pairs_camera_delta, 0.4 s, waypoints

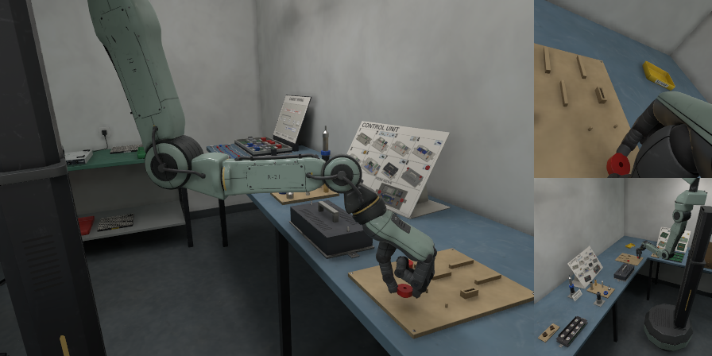R 272 216 684, 5 96 27, 90 8 -44, 10, tips 19 35 148, 21 77 150, 8 52 78, -13 50 70. Base. Camera 1255, -5 -96 -27

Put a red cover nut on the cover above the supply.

position x=-21 y=-43 z=+60 rotation rx=-0.6 ry=-10.3 rz=-3.0 grip=-10 thumb thumb_x=+1 thumb_y=+11 thumb_z=-2 index index_x=+1 index_y=-10 index_z=-3 middle middle_x=+0 middle_y=+2 middle_z=-3 ring ring_x=+0 ring_y=+1 ring_z=-2 | base forward=+0 left=+0 turn_left=-0.1
